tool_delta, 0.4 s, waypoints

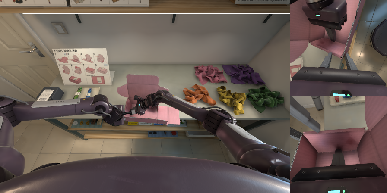R -97 694 368, -70 71 6, 7 -1 100, 0. L -144 631 303, 5 90 44, 8 43 -90, 43. Base. Head 0 54. Camera 1562, 0 81 58, 100 0 0

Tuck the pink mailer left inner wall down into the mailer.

R490499512501499500500 L496509512495499500499 B500500500
